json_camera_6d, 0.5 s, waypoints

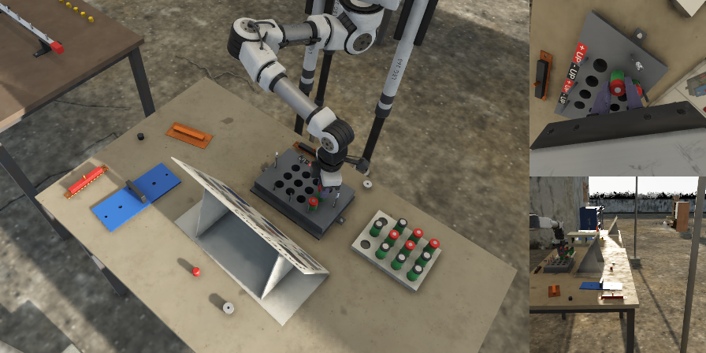R 164 35 1154, -3 58 81, 9 81 -58, 25. Base. Camera 1839, 3 -58 -81
{"arm": {"position": [0.164, 0.035, 1.154], "rotation": [0.995, -0.055, 0.083, 0.093, 0.810, -0.579], "gripper": 0.025}, "base": [0.000, 0.000, 0.000]}

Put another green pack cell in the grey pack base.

{"arm": {"position": [0.163, 0.043, 1.164], "rotation": [0.995, -0.055, 0.082, 0.092, 0.810, -0.580], "gripper": 0.000}, "base": [0.000, 0.000, 0.000]}
